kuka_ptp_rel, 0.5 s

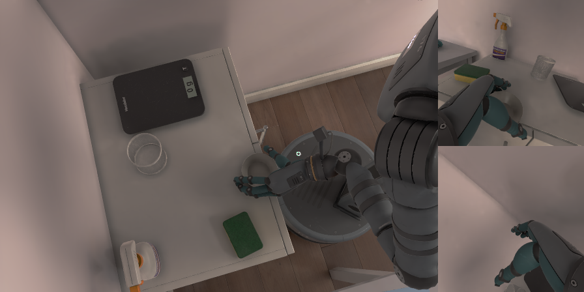R joints 35 21 -23 104 -121 43 -109, 537 14 365, 10 99 -8, 99 -10 -4, 96, tips 15 -12 123, 21 106 124, 4 106 125, -13 107 122, -28 104 102. L joints -40 24 -32 115 -75 -70 162, 272 218 30, 79 -7 -61, -19 -97 -14, 96, tips 15 11 123, 21 -104 125, 4 -105 125, -12 -105 122, -28 -100 104. Torso joints 754. Camera 231 445 985, 14 -23 -96, -87 -49 -1

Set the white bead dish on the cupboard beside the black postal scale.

L: PTP_REL {A1 0.40, A2 -0.24, A3 -0.02, A4 -0.42, A5 0.07, A6 0.12, A7 -0.05}
L: GRIP(79.6)
L: SET_thumb({thumb_x -0.1, thumb_y -14.9, thumb_z 1.0})
L: SET_index({index_x 0.1, index_y 11.0, index_z 0.9})
L: SET_middle({middle_x 0.0, middle_y 11.2, middle_z 0.0})
L: SET_ring({ring_x 0.5, ring_y 10.3, ring_z 0.1})
L: SET_little({little_x 0.8, little_y 14.3, little_z 7.1})
